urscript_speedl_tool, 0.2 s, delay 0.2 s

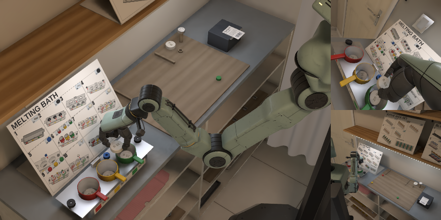R -172 1299 1072, 0 100 0, -98 0 18, 24, tips 19 25 149, 20 83 150, 8 53 80, -13 50 71. Base. Camera 1422, 0 72 69, 100 0 0

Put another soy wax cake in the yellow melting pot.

speedl(in_tool([0.109, 0.021, 0.031, 0.04, 0.02, -0.11]), a=5)
rq_move(236)
set_thumb([0.000, 0.000, 0.000])
set_index([0.000, 0.000, 0.000])
set_middle([0.000, 0.000, 0.000])
set_ring([0.000, 0.000, 0.000])
set_base([0.000, 0.000, 0.00])
